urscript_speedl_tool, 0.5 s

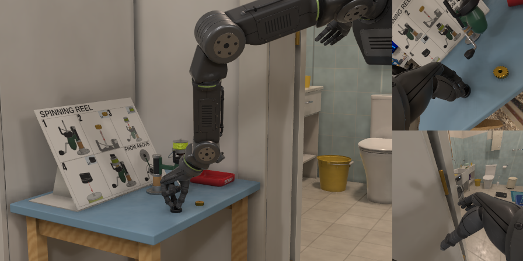R 399 -23 1769, -71 66 26, 33 -2 94, 81, tips 13 -10 103, 18 89 104, 3 90 105, -11 90 102, -24 88 86. L -55 416 1388, -4 100 3, 82 5 -57, 3, tips 13 -31 104, 21 -46 105, 6 -47 105, -8 -35 47, -18 -35 43. Base. Camera 437, 0 16 99, 100 0 0

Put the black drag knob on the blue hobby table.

speedl(in_tool([0.000, 0.000, 0.000, 0.00, 0.00, 0.00]), a=5) # right
rq_move(0) # right
set_thumb([0.000, 0.000, 0.000]) # right
set_index([0.000, 0.000, 0.000]) # right
set_middle([0.000, 0.000, 0.000]) # right
set_ring([0.000, 0.000, 0.000]) # right
set_little([0.000, 0.000, 0.000]) # right
speedl(in_tool([0.001, -0.001, -0.006, 0.00, 0.00, 0.00]), a=5) # left
rq_move(235) # left
set_thumb([-0.006, 0.038, 0.014]) # left
set_index([0.006, -0.024, 0.008]) # left
set_middle([0.002, -0.021, 0.008]) # left
set_ring([0.000, 0.000, 0.000]) # left
set_little([0.000, 0.000, 0.000]) # left
set_base([0.000, 0.000, 0.000])
